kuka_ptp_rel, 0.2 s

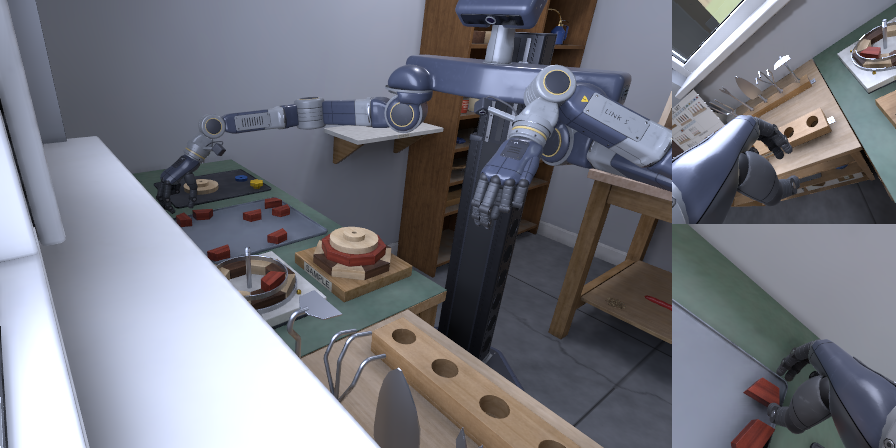R joints 69 83 -88 46 94 -50 -18, 566 -602 56, 0 0 -100, 99 -17 0, 38, tips 15 20 124, 23 73 126, 6 73 125, -10 40 66, -22 39 60. L joints 59 94 -59 124 77 -97 61, 412 191 235, 0 0 -100, -100 0 0, 30, tips 15 -24 124, 24 -69 125, 7 -70 125, -10 -40 66, -22 -39 59. Torso joints 480. Base. Camera 1125 443 533, -69 -59 -42, -66 75 4

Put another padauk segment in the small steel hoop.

R: PTP_REL {A1 -0.20, A2 -0.80, A3 0.03, A4 -0.47, A5 -0.30, A6 0.53, A7 -0.43}
R: GRIP(38.5)
L: GRIP(30.3)
